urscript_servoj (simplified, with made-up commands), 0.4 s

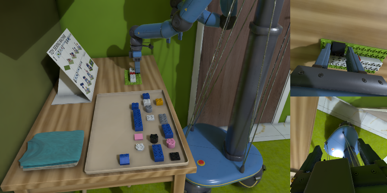R joints 12 -15 127 0 -112 27, 327 -266 158, 0 1 -100, -63 -78 0, 94. L joints -30 29 50 0 -78 48, 520 -42 32, 0 0 -100, -31 95 0, 41. Torso joints 747. Base. Camera 194 1153 574, 20 -84 -51, -98 -22 -2
right: servoj([0.2070, -0.2556, 2.2113, 0.0048, -1.9599, 0.4746])
right: rq_move(0)
left: servoj([-0.5292, 0.5002, 0.8666, 0.0001, -1.3668, 0.8453])
left: rq_move(143)
set_torso([0.747])
set_base([0.000, 0.000, 0.0000])

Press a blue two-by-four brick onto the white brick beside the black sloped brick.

right: servoj([0.2060, -0.2561, 2.2115, 0.0046, -1.9596, 0.4755])
left: servoj([-0.4582, 0.3084, 1.2386, -0.0001, -1.5462, 0.9409])
set_base([0.000, 0.000, -0.0001])
